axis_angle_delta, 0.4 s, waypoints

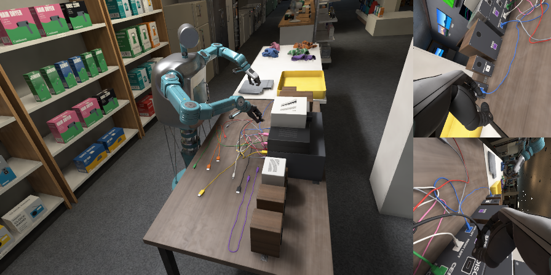R 549 -133 144, 63 0 -78, 0 100 0, 6, tips 18 32 107, 18 61 109, 7 45 63. L 430 371 163, 13 25 -96, -89 46 0, 9, tips 18 -30 106, 18 -64 108, 7 -43 74. Base. Camera 743 -1378 830, -34 78 -52, 94 33 -12

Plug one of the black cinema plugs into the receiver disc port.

right position: 2.9 -2.2 -2.0; rotation: -0.10 -0.08 -0.99 0.2; gripper: 0.0; thumb: 0.3 2.7 -2.0; index: 0.6 -2.8 -2.2; middle: 0.0 0.0 0.0
left position: 1.4 -6.9 0.0; rotation: 0.53 -0.34 -0.78 9.0; gripper: 3.3; thumb: -0.2 1.6 0.3; index: -0.2 -1.6 0.2; middle: 0.0 0.0 0.0
base: 0.0 0.0 0.0
